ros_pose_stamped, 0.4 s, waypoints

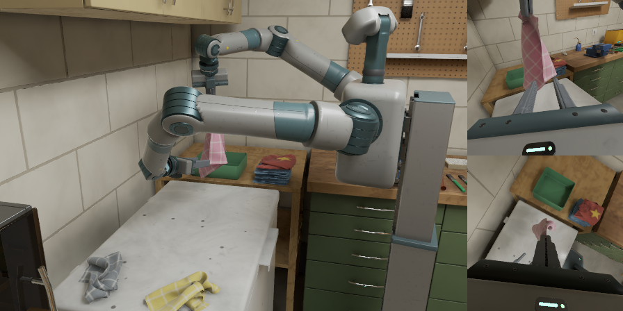R 629 -56 380, 13 -35 -93, -87 -49 6, 2. L 622 51 208, -14 -97 -21, -99 14 1, 43. Base. Camera -34 1243 665, 38 -87 -30, -91 -40 1
right_pose: {position: {x: 0.6294, y: -0.0564, z: 0.3798}, orientation: {x: 0.851, y: -0.489, z: 0.147, w: 0.122}}
right_gripper: {position: 0.0021}
left_pose: {position: {x: 0.6222, y: 0.0512, z: 0.2076}, orientation: {x: 0.513, y: -0.586, z: 0.409, w: 0.476}}
left_gripper: {position: 0.0433}
base: {forward: 0.0000, left: 0.0000, turn_left: 0.000}

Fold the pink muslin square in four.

right_pose: {position: {x: 0.6292, y: -0.0567, z: 0.3799}, orientation: {x: 0.851, y: -0.489, z: 0.147, w: 0.122}}
right_gripper: {position: 0.0020}
left_pose: {position: {x: 0.6252, y: 0.0203, z: 0.2037}, orientation: {x: 0.460, y: -0.608, z: 0.390, w: 0.516}}
base: {forward: 0.0000, left: -0.0001, turn_left: 0.000}
